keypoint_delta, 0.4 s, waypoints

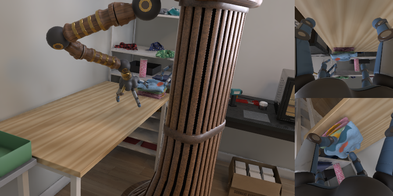R 198 504 1973, -55 83 11, -81 -56 16, 59, tips 0 -39 179, 146 0 158, 0 39 179, -144 0 159. L -50 528 1660, 22 77 60, -86 44 -25, 195, tips 0 110 179, 110 0 179, 0 -110 179, -110 0 179. Base. Camera 1427, 3 32 95, 100 -9 0

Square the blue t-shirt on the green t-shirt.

R481478498529510494510516498t500496500i500500501m500504500r498500498 L500500500t500501500i500500500m500500500r500500500 B500500500
